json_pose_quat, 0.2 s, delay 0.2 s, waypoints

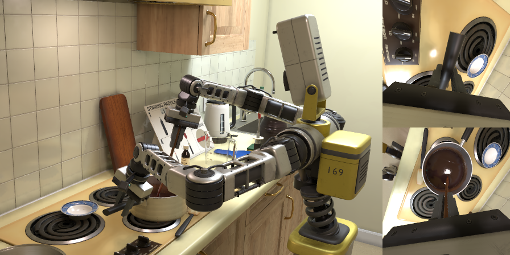R 461 141 236, 18 15 -97, 69 68 23, 9. L 466 404 93, 42 4 -91, 91 3 42, 23. Base. Camera -375 1341 673, 52 -81 -25, -83 -55 4
{"right": {"position": [0.461, 0.141, 0.236], "rotation": [0.054, 0.384, 0.916, 0.105], "gripper": 0.009}, "left": {"position": [0.466, 0.404, 0.093], "rotation": [0.139, 0.678, 0.703, 0.163], "gripper": 0.023}, "base": [0.000, 0.000, 0.000]}

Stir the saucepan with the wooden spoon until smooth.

{"right": {"position": [0.471, 0.170, 0.234], "rotation": [0.055, 0.380, 0.914, 0.131], "gripper": 0.000}, "left": {"position": [0.465, 0.402, 0.093], "rotation": [0.141, 0.674, 0.707, 0.162], "gripper": 0.017}}
